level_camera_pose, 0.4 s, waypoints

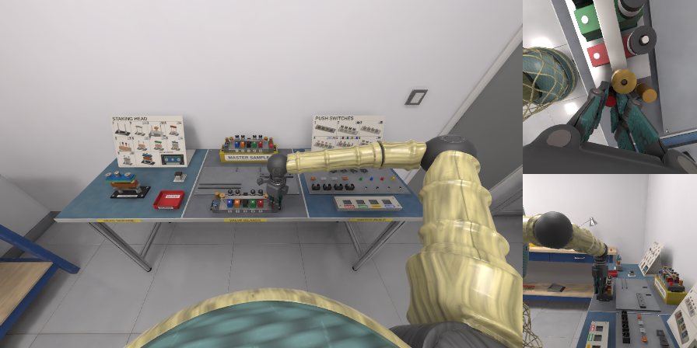R 62 640 508, 0 100 1, 53 -1 85, 15. Head -10 42. Camera 683, 0 67 74, 100 0 0
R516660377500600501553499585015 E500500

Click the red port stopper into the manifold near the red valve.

R516660377500600502553499585026
